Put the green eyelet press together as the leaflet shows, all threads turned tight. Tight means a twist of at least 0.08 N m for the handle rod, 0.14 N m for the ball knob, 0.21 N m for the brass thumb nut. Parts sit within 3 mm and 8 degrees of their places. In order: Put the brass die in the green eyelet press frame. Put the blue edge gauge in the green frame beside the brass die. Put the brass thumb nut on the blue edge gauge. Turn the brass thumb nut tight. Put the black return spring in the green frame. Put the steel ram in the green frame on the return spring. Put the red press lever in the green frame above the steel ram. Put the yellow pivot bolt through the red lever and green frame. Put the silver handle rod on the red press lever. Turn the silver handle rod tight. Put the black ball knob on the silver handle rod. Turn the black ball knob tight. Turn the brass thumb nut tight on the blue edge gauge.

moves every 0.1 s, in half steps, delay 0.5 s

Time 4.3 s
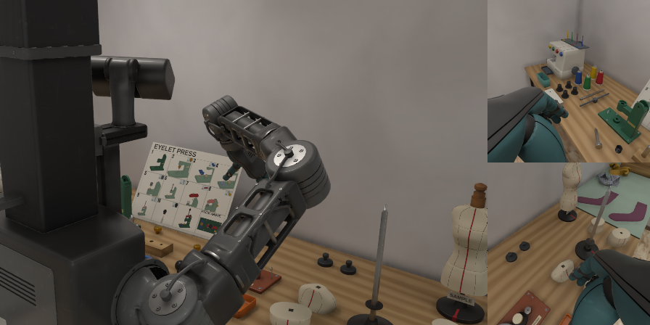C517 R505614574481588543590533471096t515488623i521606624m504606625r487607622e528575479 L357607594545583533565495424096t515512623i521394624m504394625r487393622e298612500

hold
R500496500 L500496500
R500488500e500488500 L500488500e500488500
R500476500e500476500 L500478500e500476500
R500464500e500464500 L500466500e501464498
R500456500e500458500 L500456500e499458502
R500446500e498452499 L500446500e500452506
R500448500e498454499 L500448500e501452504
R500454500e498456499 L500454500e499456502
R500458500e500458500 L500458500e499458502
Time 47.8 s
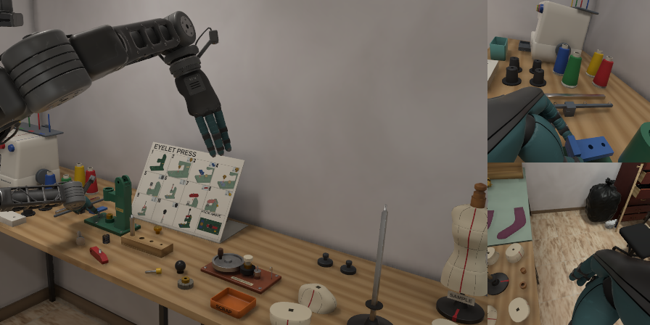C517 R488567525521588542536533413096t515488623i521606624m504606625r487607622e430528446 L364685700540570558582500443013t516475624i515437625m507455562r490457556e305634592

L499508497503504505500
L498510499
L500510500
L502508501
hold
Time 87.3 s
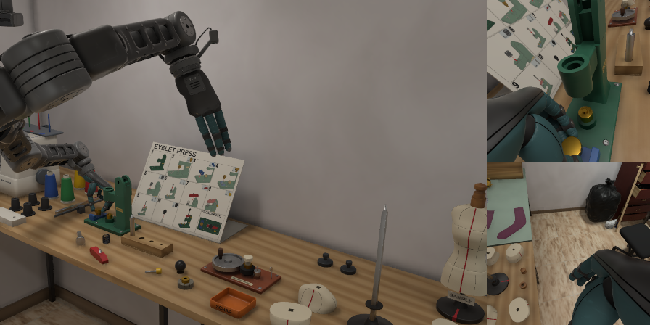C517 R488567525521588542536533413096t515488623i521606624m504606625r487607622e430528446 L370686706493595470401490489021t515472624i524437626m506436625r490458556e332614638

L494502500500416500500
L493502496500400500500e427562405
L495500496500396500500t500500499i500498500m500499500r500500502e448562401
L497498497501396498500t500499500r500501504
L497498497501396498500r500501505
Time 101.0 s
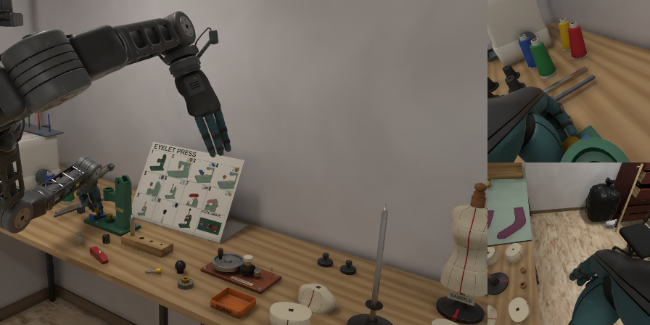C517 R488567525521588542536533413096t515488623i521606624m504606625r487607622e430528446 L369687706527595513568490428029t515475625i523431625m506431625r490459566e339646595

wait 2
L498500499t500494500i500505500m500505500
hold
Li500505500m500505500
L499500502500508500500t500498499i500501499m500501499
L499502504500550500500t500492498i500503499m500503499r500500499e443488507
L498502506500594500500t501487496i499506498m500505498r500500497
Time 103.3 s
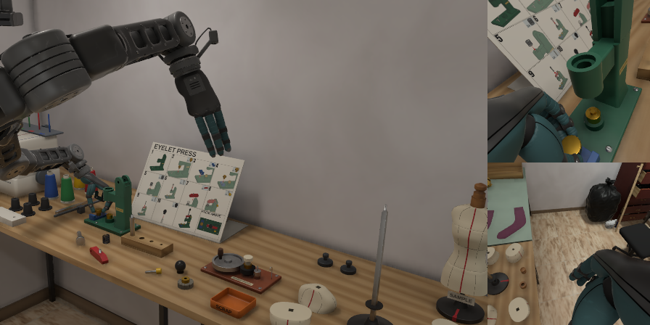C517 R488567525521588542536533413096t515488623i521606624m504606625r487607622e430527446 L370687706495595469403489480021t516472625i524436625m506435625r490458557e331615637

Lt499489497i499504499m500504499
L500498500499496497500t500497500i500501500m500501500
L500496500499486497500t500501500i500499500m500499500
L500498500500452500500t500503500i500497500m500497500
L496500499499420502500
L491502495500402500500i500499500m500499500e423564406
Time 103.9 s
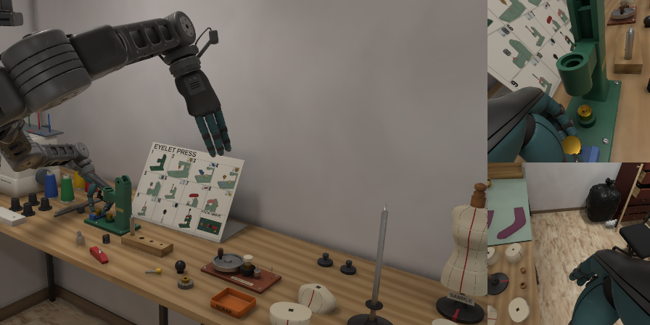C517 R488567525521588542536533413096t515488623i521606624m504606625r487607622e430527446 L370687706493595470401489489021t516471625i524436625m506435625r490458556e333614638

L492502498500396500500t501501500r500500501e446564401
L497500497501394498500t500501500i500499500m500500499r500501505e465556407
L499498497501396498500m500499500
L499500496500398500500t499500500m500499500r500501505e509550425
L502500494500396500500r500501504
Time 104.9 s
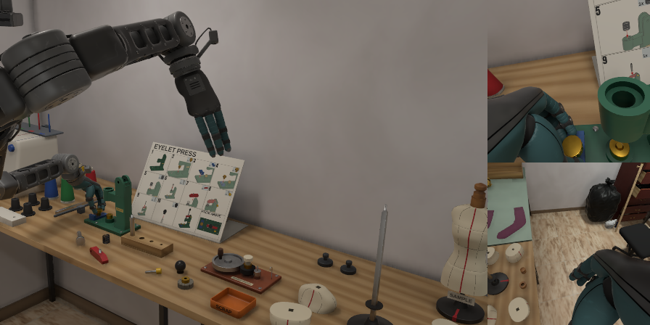C517 R488567525521588542536533413096t515488623i521606624m504606625r487607622e430528446 L369687706529595489498489401029t515476625i524432625m506432625r490459562e318637603

hold
hold
L502502501t500495499i500502500m500503500
L502502501499502502500t500493499i500504500m500504500
Lm500504500
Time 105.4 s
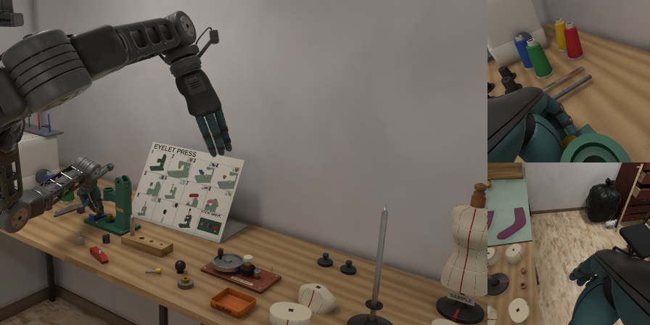C517 R488567525521588542536533413096t515488623i521606624m504606625r487607622e430528446 L369686705528595513568490427029t515476625i524432625m506431625r490460566e337646596

L500502500500510500500t500501500i500504500m500499500
L499502504498550499500t500497500i500501500m500501500
L498502506498592499500t500492498i499503499m500504498r500500498
L496500507500612500500t501486496i499505498m500508497r500500497e387452537
L500498506501614498500i499506498e398438556
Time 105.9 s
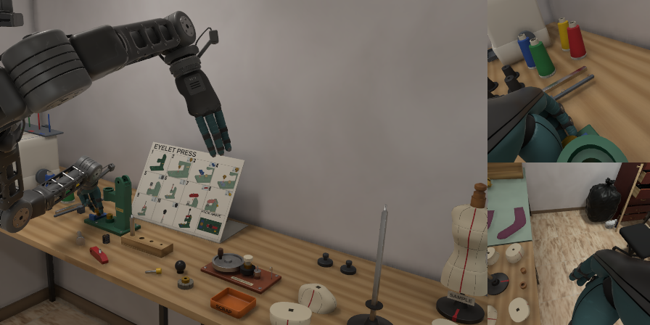C517 R488567525521588542536533413096t515488623i521606624m504606625r487607622e430528446 L369687705527595513568490427023t515472624i524434625m506433625r490460566e338646596

L500498506501610498500t500486496i499507498r500500497
L502496507501606498500t499487496r500500497e464440574
L504496508501604498500
L504496506501602498500r500500497
L504496506500602500500
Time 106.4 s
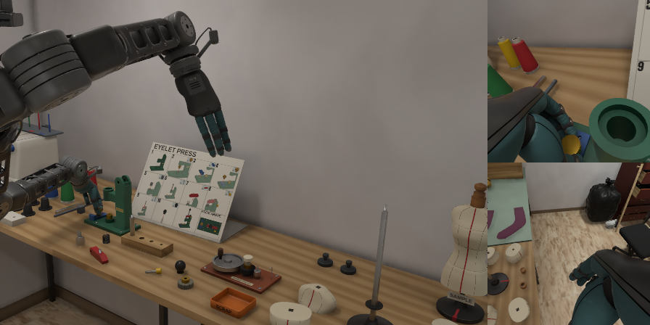C517 R488567525521588542536533413096t515488623i521606624m504606625r487607622e430528446 L369687706528595490501489401021t517471624i524435625m506434625r490460563e318638603

L507498504500602500500r500499497
L508498502498600499500
L506496502499576497500
L504494501500538500500t498486496m500505499r500499499
L502496501
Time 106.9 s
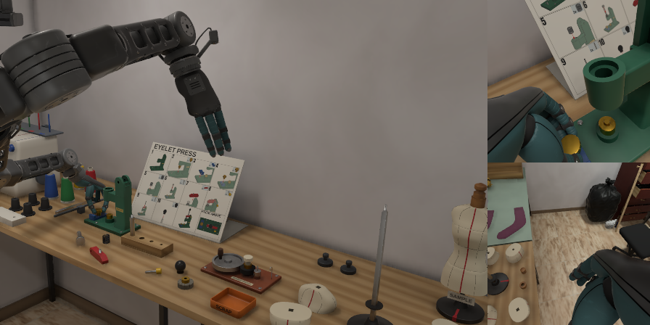C517 R488567525521588542536533413096t515488623i521606624m504606625r487607622e430527446 L369687706512595472427489433021t516471624i523435625m506434625r490460559e315626619

L501496503500502500500
Li500506499m500507498r500499499
hold
hold
L501494503500498500500t500493498i499503499m500503499
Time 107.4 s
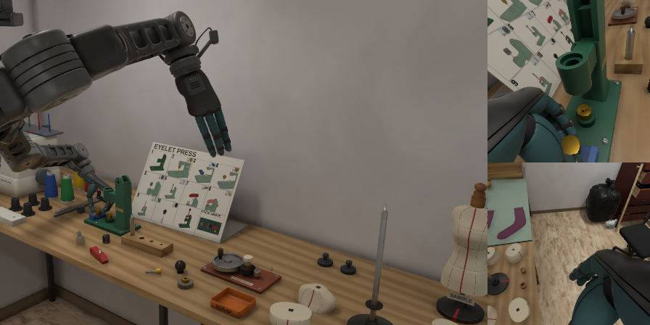C517 R488567525521588542536533413096t515488623i521606624m504606625r487607622e430527446 L369687706493595470401489488021t515471624i523435625m506434625r490459557e332614638

L501494503500488500500t500499500i499500500m499500500r500501501
L501496504500456500500t500502500i499497500m500498500
L497496503500422500500t500502500i500497500m500498500
L492500498500402500500e421562405
L494502494501396498500e449572396
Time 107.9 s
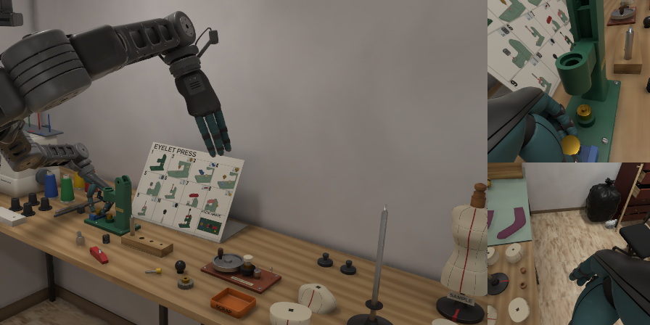C517 R488567525521588542536533413096t515488623i521606624m504606625r487607622e430527446 L369687706493595469401489489021t515471624i524436625m507434625r490457556e332614638

L496502494501394498500e471566400
L497500495500396500500r500501504
L497500495500398500500i500499500r500501505e510550423
L499500496500396500500t501501500r500501506
L502500494500392500500r500500505
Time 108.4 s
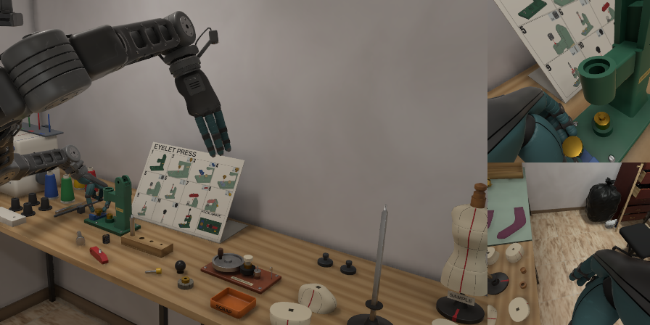C517 R488567525521588542536533413096t515488623i521606624m504606625r487607622e430527446 L369686706510595471423489437027t514474624i524433625m506432626r490458557e319623626

L504500495500392500500r500500504
L504500495500394500500
L504500495500412500500e581524488
L503500497499452502500r500500501
L498502499499484502500
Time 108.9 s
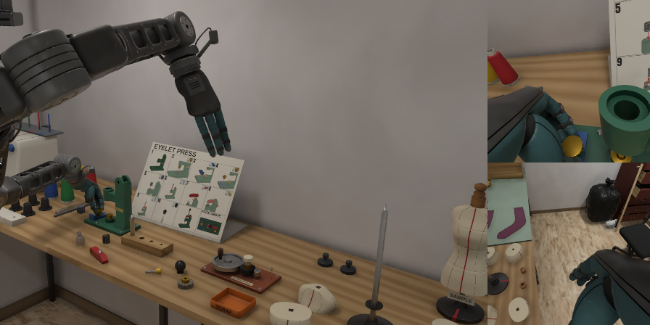C517 R488567525521588542536533413096t515488623i521606624m504606625r487607622e430527446 L368687706529595491506489401027t515474624i524432625m506432626r490460562e319638603

hold
hold
L502502501499502502500t500496500i500505500m500506499
L502502501
L500502500t500496500i500505500m500506500
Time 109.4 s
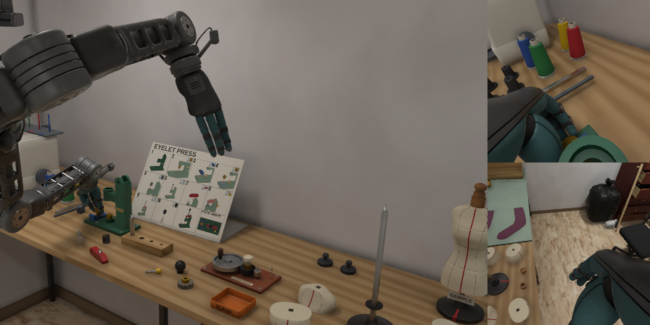C517 R488567525521588542536533413096t515488623i521606624m504606625r487607622e430528446 L369686705528595513568490428028t515475624i524432625m506431626r490460566e338646596

L500502500498510499500t500501500m500499500
L499502502498550499500t500495499m500503499
L501502504498594499500t500489497i499504498m499505497r500500497e402470519
L498500506500614500500t501485496i499507498m499508497
L500500506501614498500t500487496r500500497
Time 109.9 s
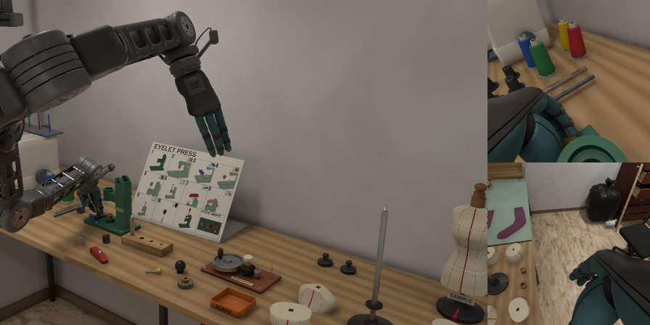C517 R488567525521588542536533413096t515488623i521606624m504606625r487607622e430528446 L369687705527595513568491427023t515473624i524435626m507435626r490460566e338646596

L503498505501608498500i499508498m500507498r500500497
L503498505501604498500i499507498r500500497
L503498505499604497500t500488497e498448579
L504498506498604499500r500500497
L505498504500602500500
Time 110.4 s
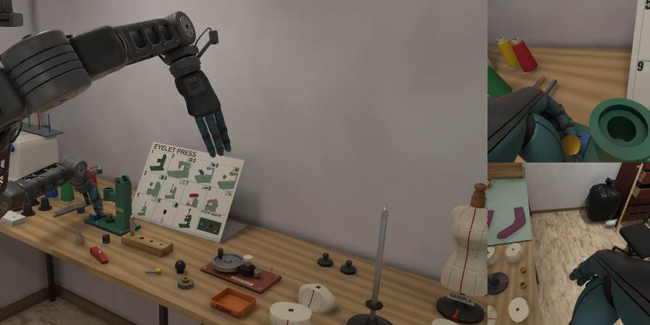C517 R488567525521588542536534413096t515488623i521606624m504606625r487607622e430528446 L369687706529596493510489401021t516471624i524436625m506435625r490459563e322641600

L506498502501600498500
L506500500501600498500r500499498
L504498501500578500500
L502496501500538500500
L500498500500510500500t499486496r500499499
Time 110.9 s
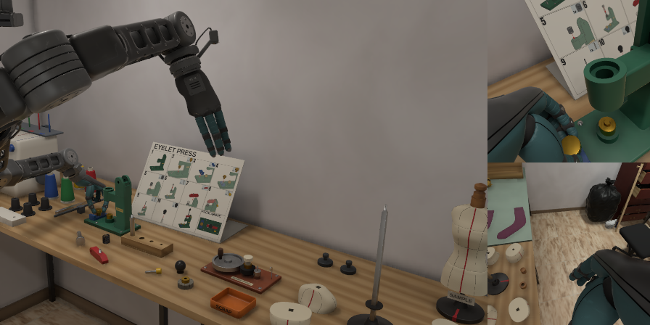C517 R488567525521588542536533413096t515488623i521606624m504606625r487607622e430528446 L369687706511595471426488433020t516472624i524436625m506435625r490459559e316626619

Lt499488497i499505499m500505498
Lt499491498i499504499m500505498r500499499
Lt500495499i499502499m500502499
L499496502502496501500t500499500i500501500m500501500r500501501
L499496502502474501500t500502500i500498500m500498500r500501501
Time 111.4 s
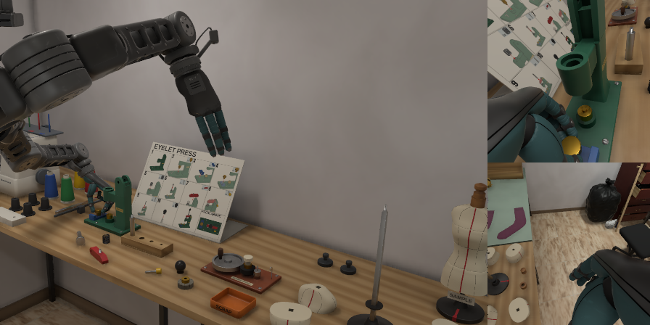C517 R488567525521588542536533413096t515488623i521606624m504606625r487607622e430528446 L370687706494595469401490488020t516472624i524437625m506435625r490458557e332614638

L497498501500438500500t500503500i500497500m500497500
L494500500498410499500
L492500498500398500500e439566401
L493500496500394500500t500499500i500499500m500499500r500501503e461566397
L497500495501394498500i500499500r500501504e477558407
L497500495501398498500r500501505
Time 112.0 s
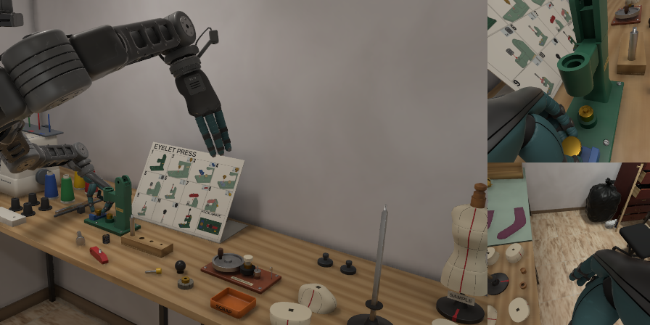C517 R488567525521588542536533413096t515488623i521606624m504606625r487607622e430528446 L370686706495595470402489481024t515474625i524436625m506434626r490458557e329616636

L499500496501398498500i500499500r500500504
L502500494500394500500r500500504e557558432
L502502494500390500500t500501500r500500503
L504500495500392500500r500500503
L502500494500400500500e592528481
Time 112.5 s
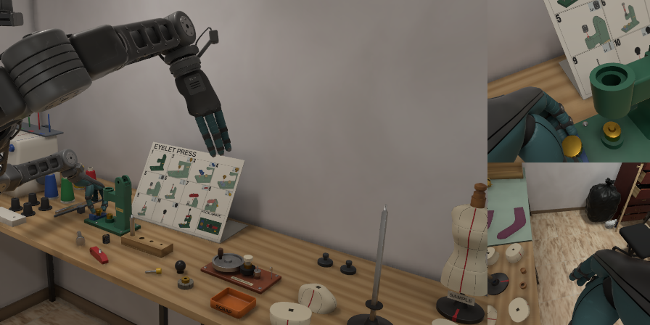C517 R488567525521588542536533413096t515488623i521606624m504606625r487607622e430527446 L369687706520595477453489413028t515475624i524433625m506431626r490459559e315631613

L503500497499432502500
L500502500499470502500e522502505
hold
hold
Lt500496500i500503500m500504500
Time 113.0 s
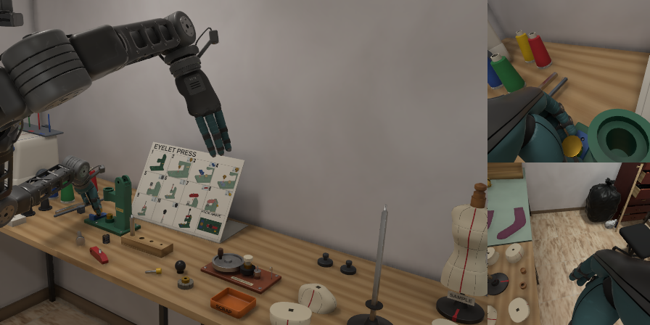C517 R488567525521588542536533413096t515488623i521606624m504606625r487607622e430528446 L369687705531595504543489410028t515475624i524432625m506431626r490460565e330644596

L503502499t500495500i500505500m501506500
L501502498499502502500t500495500
L500502500499510502500t500501500i500505500m500501499
L499502502498550499500t500496499i500501500m500503499
L499502504498594499500t500490498i499503499m499505498r500500498
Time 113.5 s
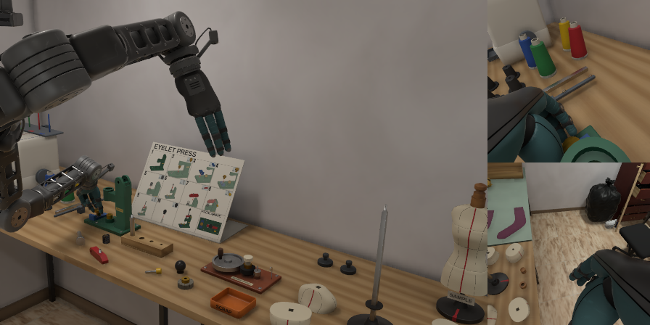C517 R488567525521588542536533413096t515488623i521606624m504606625r487607622e430527446 L369687705528595513568490428029t515475624i524432625m506431626r490459566e337646596

L498500506500614500500t501485496i499506498m500509497r500500497
L502500507501614498500i499507498
L503500505499608497500t500485496i499508498m500508497r500500497
L504500506499602497500t500486496r500500497
L505500504501598498500
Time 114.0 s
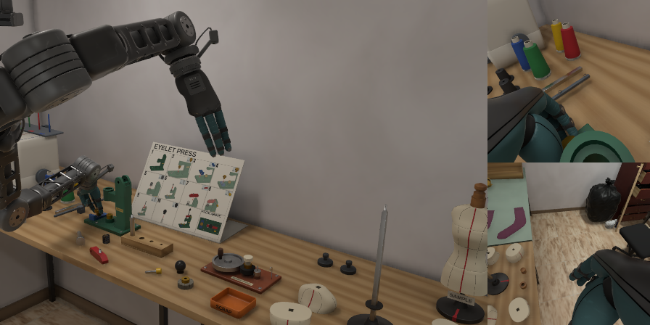C517 R488567525521588542536533413096t515488623i521606624m504606625r487607622e430527446 L369687705529595505549489414023t515473624i524435626m506434626r490459566e328643598

L506500502501600498500r500500497
L506500502500602500500
L508500501500600500500
L509500499500598500500r500499497
L504498499500580500500
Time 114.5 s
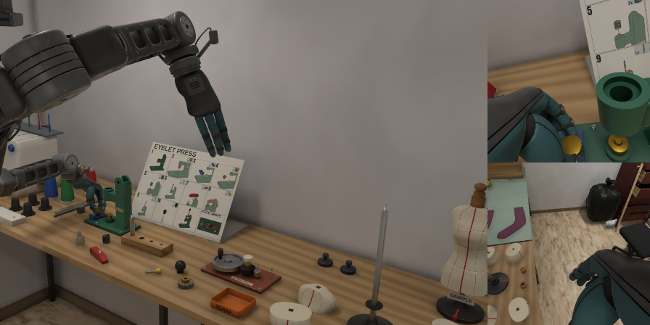C517 R488567525521588542536534413096t515488623i521606624m504606625r487607622e430527446 L369687706523595480464489407020t516471624i524436625m506436625r490459562e313631611

L503498499500544500500
Lt501485496r500499499
Lt501486496i499506498m500507498
Lt501485496m500508497r499499499
L500500500500498500500t501492498i499504499m500505499
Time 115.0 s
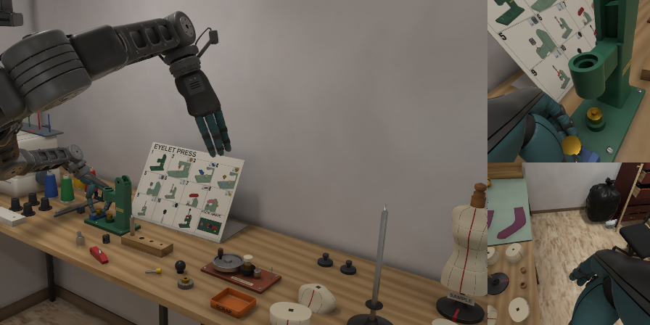C517 R488567525521588542536533413096t515488623i521606624m504606625r487607622e430527446 L369687706499595469405489470020t515472624i524436625m506436625r490459558e326618633

L500498500500496500500t500499500i500501500m500501500r500501500
L498498499500478500500t500502500i500498500m500498500
L498500499500442500500t500504500i500496500m500496500
L494500498500414500500
L493500496500402500500m500498500e436568404
L492498498500396500500t501500500r500501504e459570399
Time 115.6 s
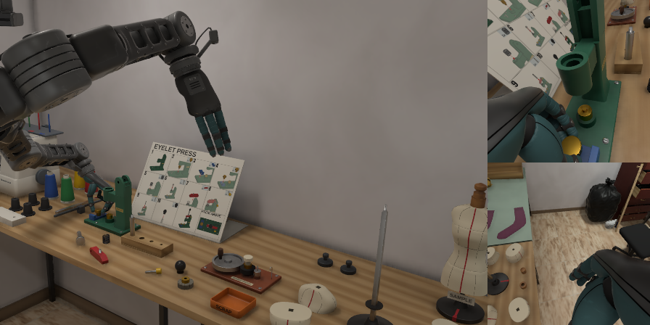C517 R488567525521588542536533413096t515488623i521606624m504606625r487607622e430527446 L370687706493595470401489488021t515472624i524436625m506435626r489457556e332614638

L497500497501394498500r500501505e475560406
L497500497501398498500r500502506
L499500496501398498500t500499500r500501506e517550426
L499500496500394500500r500500505
L502500494500390500500
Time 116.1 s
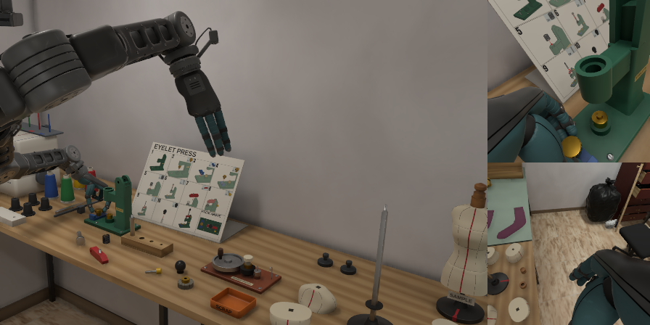C517 R488567525521588542536534413096t515488623i521606624m504606625r487607622e430528446 L369686706509595471421489440029t514476624i524432626m506431626r490458556e318624624

L502500494500384500500
L502500494500388500500
L503500497499428502500
L501502498499472502500
L497502501499494502500
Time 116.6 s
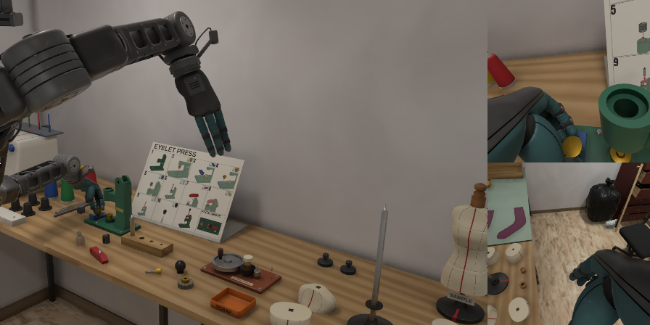C517 R488567525521588542536533413096t515488623i521606624m504606625r487607622e430527446 L369687706529595490502489401028t515475625i524432626m506432626r490460564e319638602

hold
hold
L503500499499502502500t500494500i500506500m500506500
L503500499
L502500501500502500500i500506500m500506500
